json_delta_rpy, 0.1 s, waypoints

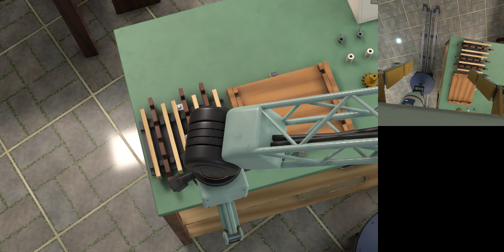R 691 -281 1189, 0 0 -100, 0 -100 0, 176. Camera 737 -59 2228, -2 -34 -94, -96 26 -7

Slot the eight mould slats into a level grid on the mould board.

{"arm": {"grip": 0.77}}
